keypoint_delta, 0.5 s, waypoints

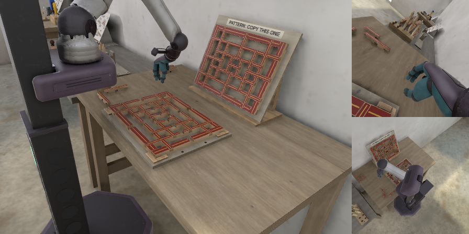R -63 490 1211, -4 100 1, -56 -3 83, 23, tips 15 28 125, 24 65 126, 6 65 125, -10 40 66, -21 39 59. Base. Camera 1377, 1 50 87, 100 -3 0

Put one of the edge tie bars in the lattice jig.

R491500724499501506504501499t500500500i500500500m500500500r500500500l500500500 B500500500
